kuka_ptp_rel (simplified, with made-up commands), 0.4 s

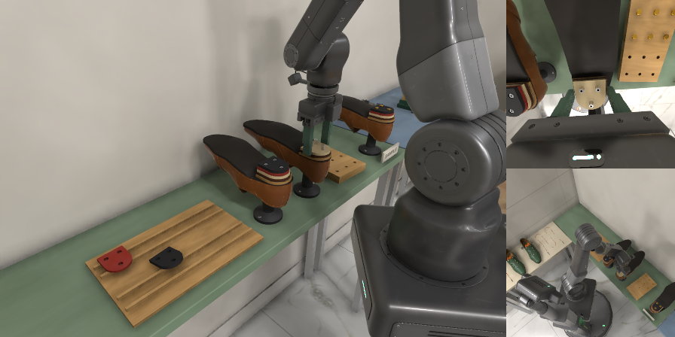R joints 49 30 113 1 37 -11, 242 -306 142, 1 1 -100, -62 -78 -1, 62. Torso joints 508. Camera 305 464 519, 10 -86 -50, -99 -12 0

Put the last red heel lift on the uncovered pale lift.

PTP_REL {A1 -0.95, A2 -2.89, A3 -0.69, A4 -0.06, A5 3.58, A6 1.03}
